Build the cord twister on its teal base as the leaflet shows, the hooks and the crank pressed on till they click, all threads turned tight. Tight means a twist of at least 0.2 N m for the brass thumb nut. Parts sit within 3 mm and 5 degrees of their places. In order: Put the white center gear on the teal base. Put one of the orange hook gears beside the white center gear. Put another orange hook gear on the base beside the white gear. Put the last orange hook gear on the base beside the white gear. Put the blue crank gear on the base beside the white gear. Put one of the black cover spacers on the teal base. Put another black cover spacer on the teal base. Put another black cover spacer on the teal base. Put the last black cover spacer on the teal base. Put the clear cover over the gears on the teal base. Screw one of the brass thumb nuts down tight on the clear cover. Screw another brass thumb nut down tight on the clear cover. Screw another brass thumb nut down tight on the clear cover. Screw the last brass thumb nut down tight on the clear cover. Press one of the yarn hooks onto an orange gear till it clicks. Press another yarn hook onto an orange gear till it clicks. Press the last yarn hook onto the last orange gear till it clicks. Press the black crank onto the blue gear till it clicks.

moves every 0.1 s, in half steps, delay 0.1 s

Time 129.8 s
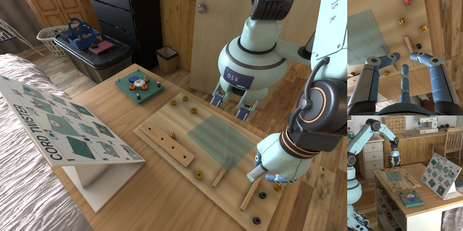C551 R563603281500600501489501401026t500479647i518511646m482510646e577492350

R518536471496506498500
R505530489
R501516498
hold
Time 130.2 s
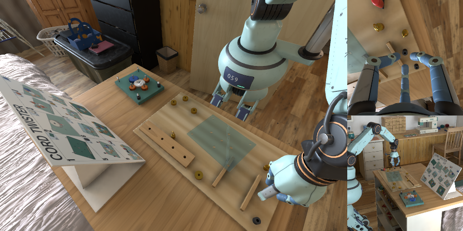C551 R567610276500600500485500401026t500479647i518511646m482510646e578497346

R500500500
hold
R498504499
R498514499
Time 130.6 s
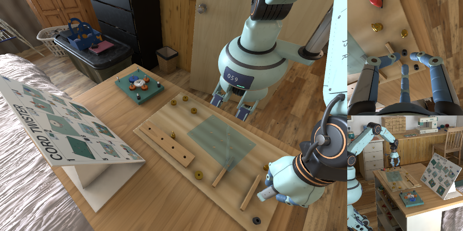C551 R567610276500600500485500401026t500479647i518511646m482510646e578497346

R498526499
R498536499
R500538500
R500532500
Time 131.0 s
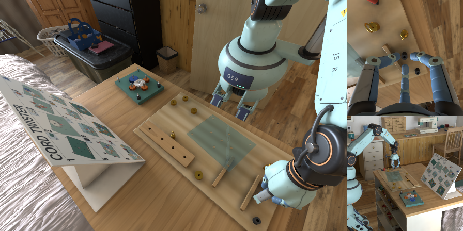C551 R567616275500600500485500401026t500479647i518511646m482510646e577500345

R500522500
R500510500
hold
hold
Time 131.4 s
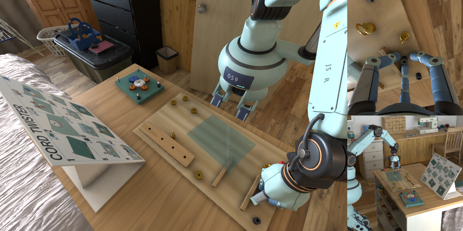C551 R567620275500600500485500401025t500480646i518511646m482510646e577503343

Rt500504500i497498500m504498500
hold
Rt500505500i497498500
Rt500504500i496498500m504498500
Rt500504500m504498500
